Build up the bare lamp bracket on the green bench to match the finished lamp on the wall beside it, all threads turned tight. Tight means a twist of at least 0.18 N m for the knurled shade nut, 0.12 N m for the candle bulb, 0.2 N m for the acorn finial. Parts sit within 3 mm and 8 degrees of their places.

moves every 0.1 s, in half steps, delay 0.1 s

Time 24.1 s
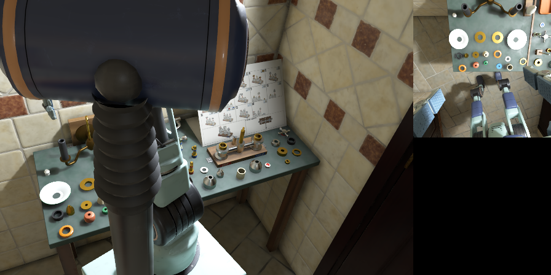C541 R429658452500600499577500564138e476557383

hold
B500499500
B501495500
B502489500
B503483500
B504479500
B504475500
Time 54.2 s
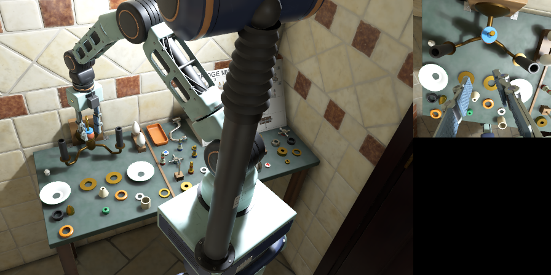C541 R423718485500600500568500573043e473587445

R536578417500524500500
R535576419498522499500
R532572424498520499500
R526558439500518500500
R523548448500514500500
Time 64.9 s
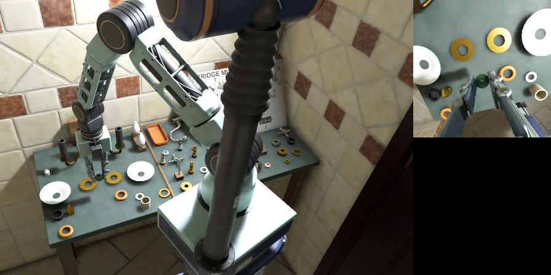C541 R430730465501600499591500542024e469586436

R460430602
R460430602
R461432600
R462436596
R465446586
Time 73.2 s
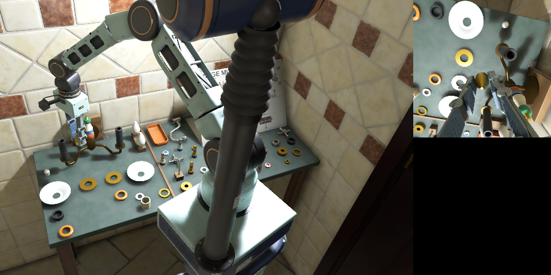C541 R412710488500600499414501551025e482594460

R503448587502448501500
R502470573502458501500
R500492556500468500500
R500512532501478498500
R498522515503486499500
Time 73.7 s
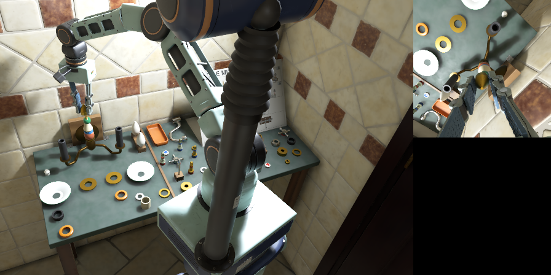C541 R413701507500600498401501514025e484601467

R498516503
R500504500
hold
hold
R500502500
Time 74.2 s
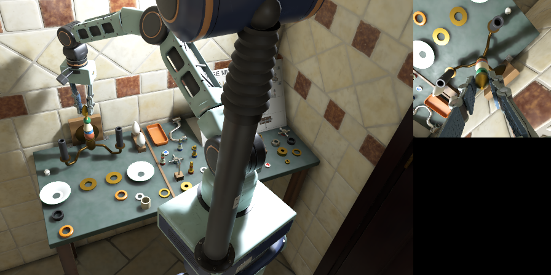C541 R413704508500600499400501510025e484602468

R500506500
R500510500
R500510500
R500512500
R500512500
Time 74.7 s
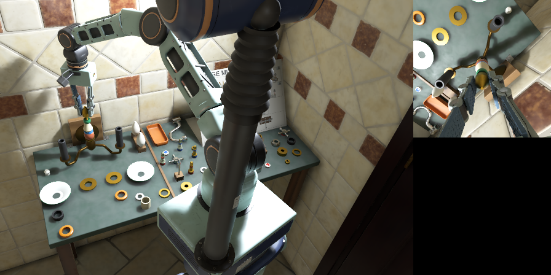C541 R413706508500600499400501510025e484603468

R500512500
R501510498
R500510500
hold
R500500500
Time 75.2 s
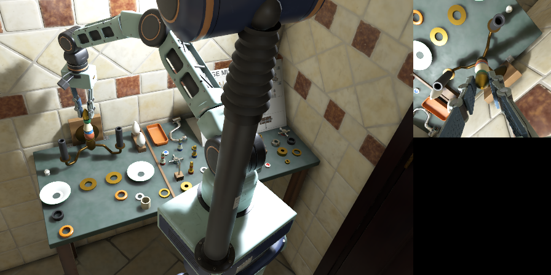C541 R413708508500600500400500510025e483604468

hold
hold
hold
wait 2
R501500498499528502500
R501500498499558502500
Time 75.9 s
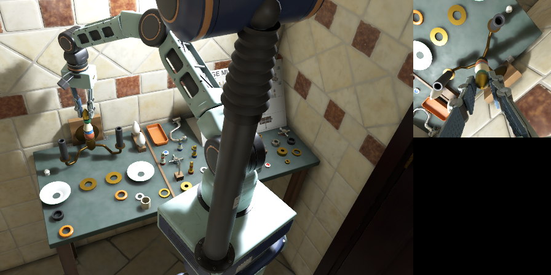C541 R413708508500600499402500518025e483603468

R501500498500584500500
R500500500498602499500
R500500500498612499500
R500500500500612500500
R500500500501614498500
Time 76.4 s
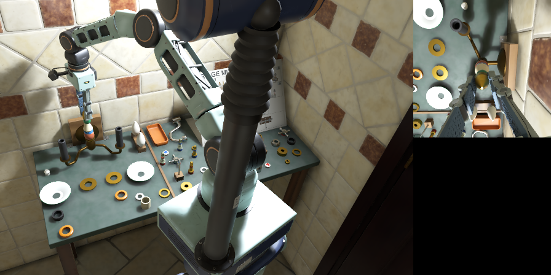C541 R413708508499600499455500589025e479601464

R498500499499614497500
R498500499499612497500
R500500500500612500500
R500500500500612500500
R500500500500614500500
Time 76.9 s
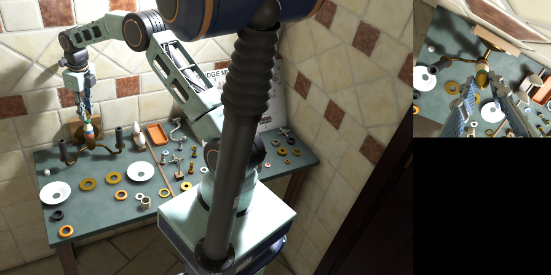C541 R413708508500600499555501583025e474600458

R500500500500612500500
R500500500500612500500
R500500500500612500500
R500500500500614500500
R500500500500612500500
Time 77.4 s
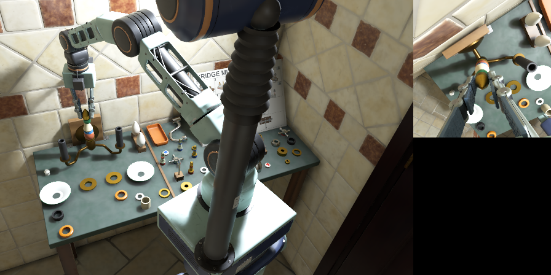C541 R413708508500600499600500494025e469600452

R500500500500612500500
R500500500500614500500
R500500500500614500500
R502500501501614498500
R502500501501608498500
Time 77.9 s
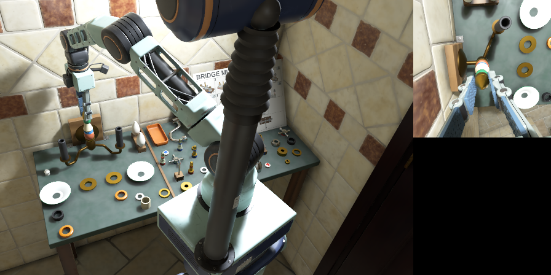C541 R413708508500600499544500410025e464601447

R502500501500594500500
R502500501500572500500
R500500500501542498500
hold
R502500501500502500500
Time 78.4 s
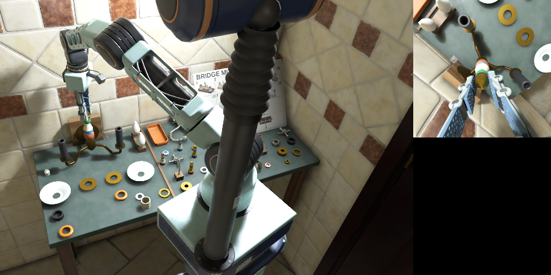C541 R413708508500600500491500400025e461603444

hold
R502500501500500500510
R502500501498504499507
R500502500500500500500
R498502499500476500500
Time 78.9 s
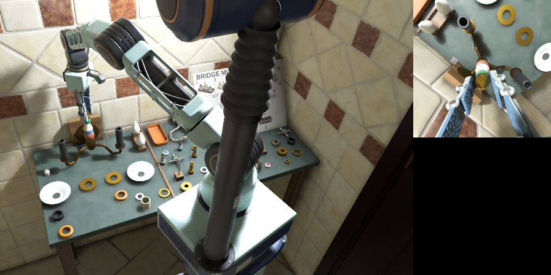C541 R413708509500600499490499401032e461603444

R499500497500446500500
R500498500500416500500
R500500500500396500500
R500500500500390500500
R500500500500390500500
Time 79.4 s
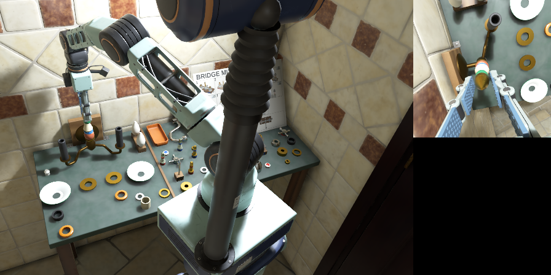C541 R413708508500600499563499422032e465601448

R500498500499388502500
R500500500499386502500
R502500501500386500500
R500500500500388500500
R498500499500388500500
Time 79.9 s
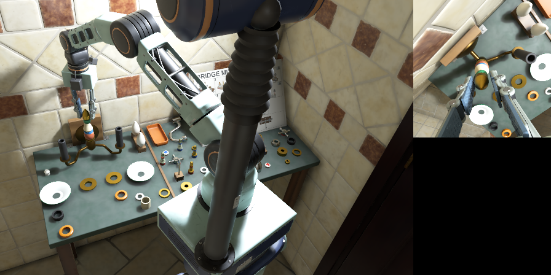C541 R413708508500600499599500516032e470600454

R500500500500388500500
R500500500500388500500
R500500500500388500500
R500500500500388500500
R500500500500388500500
